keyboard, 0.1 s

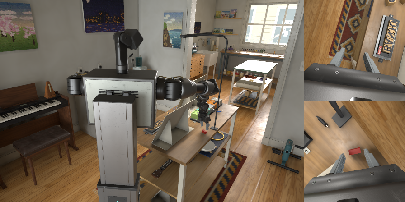R 453 831 1487, 20 98 9, 42 -1 -91, 58. L -160 774 1557, 27 88 40, 83 0 -56, 58. Base. Camera 893, 1 38 93, 100 -1 0

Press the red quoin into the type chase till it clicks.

L> a20 r3 w5
